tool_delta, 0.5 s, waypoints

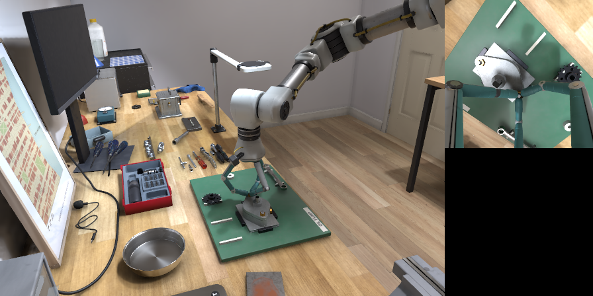R 52 567 826, 0 100 0, -47 0 89, 7, tips 0 -8 166, 10 5 167, -9 5 167. Base. Camera 605, -2 43 90, 100 5 0

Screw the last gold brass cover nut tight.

R500501500499500595493t500505497i492496495m508496495
